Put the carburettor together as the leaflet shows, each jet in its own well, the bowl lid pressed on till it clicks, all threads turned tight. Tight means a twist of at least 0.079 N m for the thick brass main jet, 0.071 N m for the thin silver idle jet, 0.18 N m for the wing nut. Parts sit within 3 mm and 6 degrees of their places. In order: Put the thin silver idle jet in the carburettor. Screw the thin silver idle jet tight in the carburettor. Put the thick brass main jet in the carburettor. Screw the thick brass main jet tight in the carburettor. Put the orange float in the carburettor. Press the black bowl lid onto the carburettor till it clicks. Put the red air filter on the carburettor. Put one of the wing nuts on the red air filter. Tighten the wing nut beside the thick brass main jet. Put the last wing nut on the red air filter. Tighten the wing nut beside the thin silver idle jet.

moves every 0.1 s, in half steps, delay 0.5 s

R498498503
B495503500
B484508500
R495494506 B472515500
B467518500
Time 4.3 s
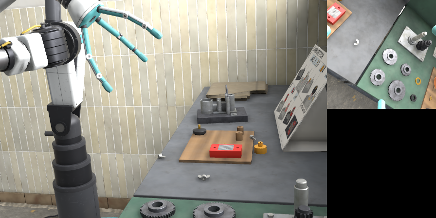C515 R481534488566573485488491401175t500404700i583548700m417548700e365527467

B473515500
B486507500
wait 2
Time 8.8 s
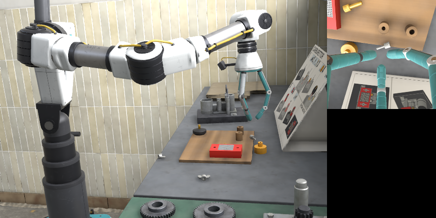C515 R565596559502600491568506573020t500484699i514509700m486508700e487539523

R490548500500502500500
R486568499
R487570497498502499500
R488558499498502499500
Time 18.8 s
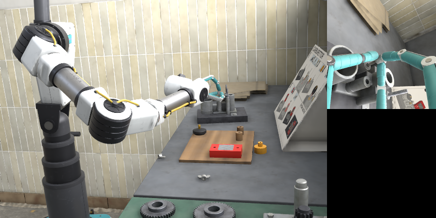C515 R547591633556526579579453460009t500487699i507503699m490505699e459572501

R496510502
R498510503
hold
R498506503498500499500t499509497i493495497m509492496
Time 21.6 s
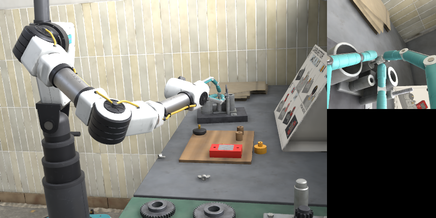C515 R547593633556526579579453460015t500484699i510505699m488507699e459573501

R500444507522528580500
R501446506529538597500e539486532
R501454506530548606500
R501466506530556609500
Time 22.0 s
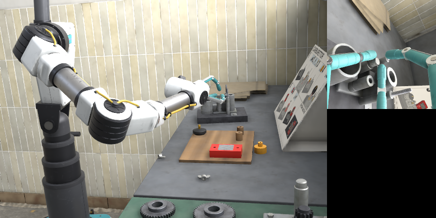C515 R547591633555527579579455459019t500484699i514507699m486508699e459572501

R501476506529562607500
R501484506527568606500
R501488508525572602500
R501490508522578600500
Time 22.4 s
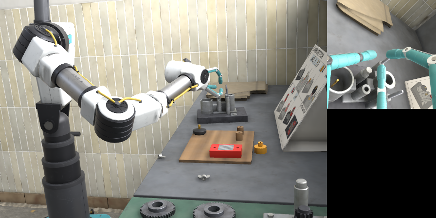C515 R547583633553540575583496444020t500484699i514508699m486508699e465571506

R501492508520582596500
R501490508515588592500
R501492508513592588500
R501492508510596583500
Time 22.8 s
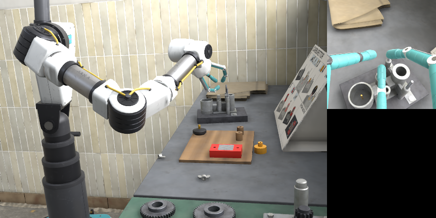C515 R547581633546559566546548425020t500484699i514508699m486508699e473568515

R501492508508600579500
R501492508504604574500
R503492510501608568500
R503494510499612564500
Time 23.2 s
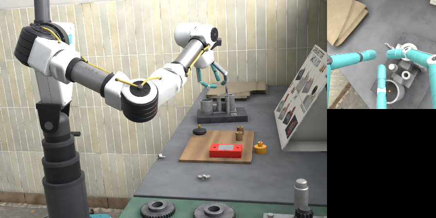C515 R547581633538575554480564426020t500484699i514508699m486508699e481563526

R503496510495614559500
R500498510490616556500e526440575
R502504511487616550500e525424567
R503512510483618545500e521416561
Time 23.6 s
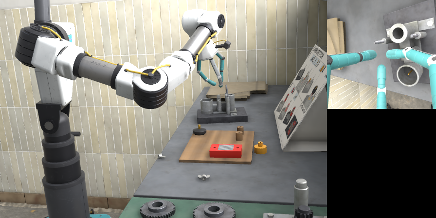C515 R547581633527588540421544457020t500484699i514508699m486508699e487557538

R503522510481620538500e517420563
R504530508476622532500e511436571
R502530507477606523500e507458570
R502520504483570515500
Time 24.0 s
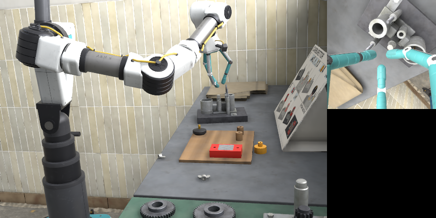C515 R547582634516596523402512515020t500484699i514508699m486508699e492548551

hold
hold
hold
hold
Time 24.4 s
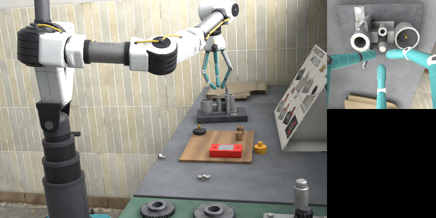C515 R547586634504600506430498572020t500484699i514508699m486508699e494537561

R497516500500510497500t500497500i503502500m497501500
R497532500500516497500t500496500m496502500
R502538504498518499500
R509530512500516500500i501501500m499501500
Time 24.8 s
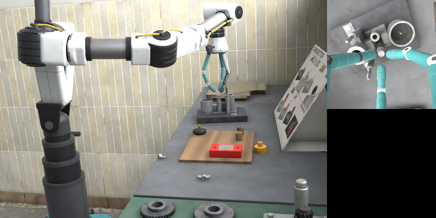C515 R547588634499600500448499585020t500484699i514508699m486508699e494536565

R501516528
R488508539
R480502533
R476500515
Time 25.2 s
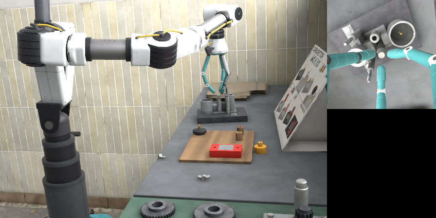C515 R547591633500600500453500588026t500480699i517509699m483510699e494538564

R476498502
R474500495500500500500t500506499
R472500494t500508499
R475498493t500510498
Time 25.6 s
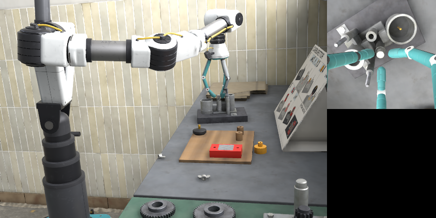C515 R547594637500600500458500591029t500478699i517510699m482510699e494539568

R493498482t500512498
R515498474t500511498
R531498483
R536498502i502499501
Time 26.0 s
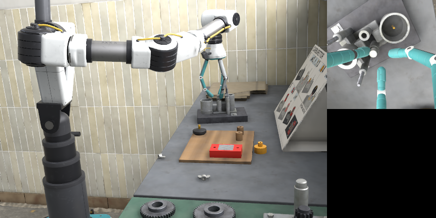C515 R545594637501600500458500591033t500472701i517510699m482510699e494540565

R519498527t500500499
R497496540t500496500
R481498531t500495501
R476498515t500497501
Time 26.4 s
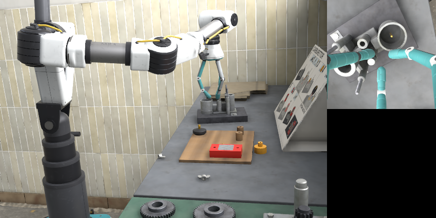C515 R544594634500600500458500591025t500484699i516511699m482510699e494540563

R474498501
R472500494
R470500493t500507499
R476500492t500510498
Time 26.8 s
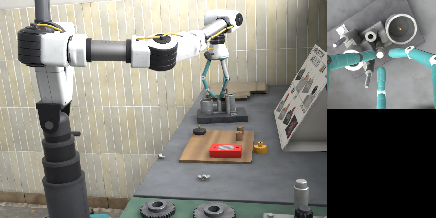C515 R547594637500600500458500591028t500480699i518510700m482510699e494539568

R495498481t500511498
R515498474t500510498
R531498483t500507498
R534498501
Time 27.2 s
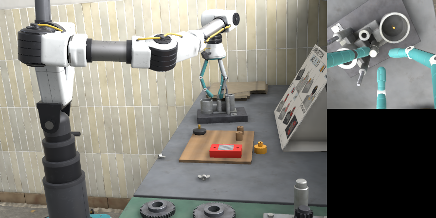C515 R545594637501600500458501591033t500472701i518510700m482510699e494540565

R518498526t500499500
R497498540t500496501
R483498532t500495501
R478498516
